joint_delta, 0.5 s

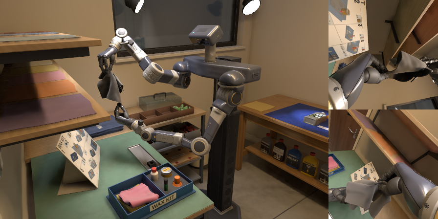R joints -19 112 53 73 -47 -115 -57, 558 -249 1332, 20 9 -98, 90 39 21, 0, tips 16 36 125, 25 50 126, 3 47 125, -10 43 56, -22 42 51. L joints -8 38 -51 65 18 27 139, 517 -219 1132, -12 -72 68, -94 31 15, 0, tips 16 -39 126, 23 -51 126, 7 -50 127, -10 -41 57, -22 -41 52. Torso joints 601. Base. Camera 955 988 1576, -49 -80 -35, -85 53 -3

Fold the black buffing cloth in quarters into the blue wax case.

R507488551541478493467500t501525490i495487494m501491493r499500501l500500500 L561501450535456464502500t501481493i498508497m498511494r500498499l500499499 T501 B500500500
